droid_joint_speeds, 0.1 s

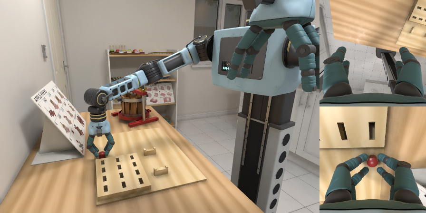R joints 61 27 -68 53 -115 81 -144, 586 -243 817, 0 0 -100, 98 -22 0, 20, tips 19 -18 131, 19 18 131, -19 18 131, -19 -18 131. L joints 123 66 -96 109 -69 108 -45, 410 292 1166, 0 0 -100, 0 -100 0, 112, tips 19 66 131, 19 -66 131, -19 -66 131, -19 66 131. Torso joints 725. Base. Camera 747 483 1212, -49 -82 -28, -86 51 0

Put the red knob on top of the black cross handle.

[0.00, -0.03, -0.01, -0.05, 0.00, -0.02, -0.02, 0.91, 0.000, 0.000, 0.000, 0.000, 0.000, 0.000, 0.000, 0.000, 0.000, 0.000, 0.000, 0.000, 0.00, 0.00, 0.00, 0.00, 0.00, 0.00, 0.00, 0.00, 0.000, 0.000, 0.000, 0.000, 0.000, 0.000, 0.000, 0.000, 0.000, 0.000, 0.000, 0.000, 0.000, 0.000, 0.000, 0.00]
